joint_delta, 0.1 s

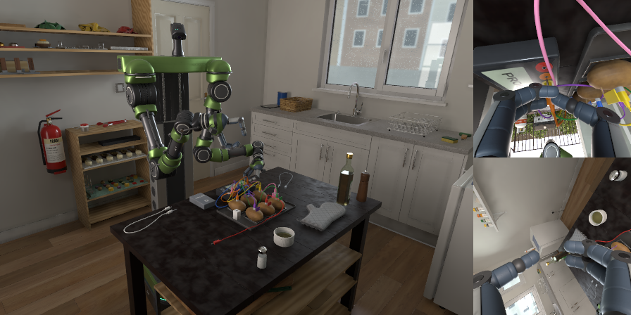R joints -3 28 117 54 -58 155, 672 -32 1223, 56 64 -52, -39 -36 -85, 34, tips 0 -26 129, 12 24 131, -12 25 131. L joints 71 -21 119 64 -105 137, 267 309 825, 16 -65 -75, 98 3 18, 0, tips 0 7 129, 12 0 127, -12 -12 132. Torso joints 593. Base. Camera 1618 -719 1549, -78 54 -32, 57 82 2

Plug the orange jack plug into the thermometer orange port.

R500500500500500500501t500500500i500500500m500500500 L498496497498504495500t500491494i500501499m500512494 B500500500
